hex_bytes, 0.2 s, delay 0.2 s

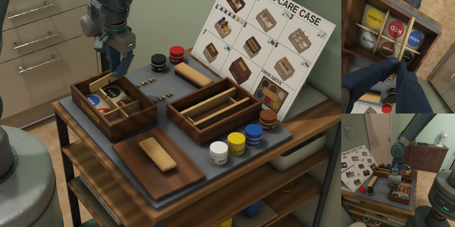R -145 924 1291, -3 100 3, -69 -4 72, 4. Base. Camera 1035, 0 64 77, 100 0 0

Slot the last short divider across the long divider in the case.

8027F780E81180280FFFF800800800
